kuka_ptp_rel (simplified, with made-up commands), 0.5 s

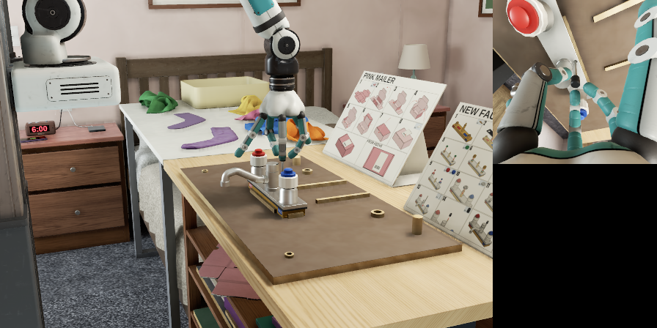R joints 8 38 112 0 30 70, 539 -66 135, 0 0 -100, 21 -98 0, 27, tips 0 -21 147, 105 -34 136, 13 18 146, -13 18 147, -102 -33 138. Torso joints 836. Base. Camera 3 -1258 457, 34 91 -26, 93 -35 -2

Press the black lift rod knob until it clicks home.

PTP_REL {A1 -0.02, A2 -2.37, A3 0.52, A4 0.02, A5 1.85, A6 0.00}
GRIP(28.0)
SET_index({index_x 3.5, index_y -1.2, index_z -4.1})
SET_little({little_x -6.0, little_y -1.9, little_z -5.5})
